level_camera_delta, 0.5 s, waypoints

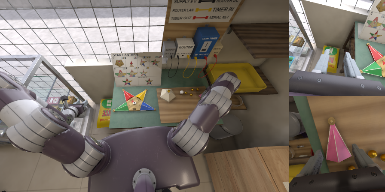R 527 820 472, 0 100 0, -100 0 -7, 79. L -417 679 346, -5 62 78, 100 0 7, 40. Base. Camera 880, 0 86 50, 100 0 0

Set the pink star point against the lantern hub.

R500521498499502500497 L500500500 B500500500
